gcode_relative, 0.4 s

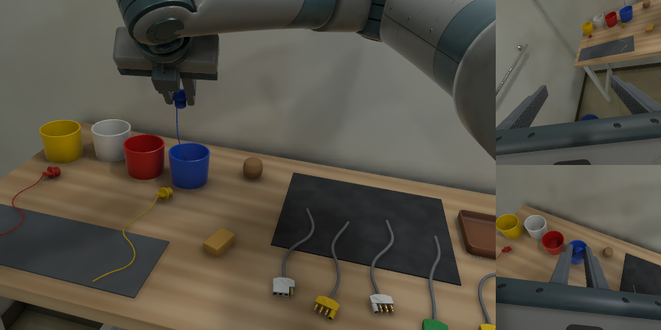R 492 -601 213, 18 -70 -69, -97 -25 0, 23. L 558 9 302, 46 -72 -52, -88 -31 -36, 128. Camera 240 17 482, 18 -84 -51, -97 -24 6

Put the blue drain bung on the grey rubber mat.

T1 G91 G1 X2.7 Y13.0 Z-4.7 A-0.1 B-0.1 C-2.9 S0.2
T2 G91 G1 X0.0 Y-0.1 Z0.0
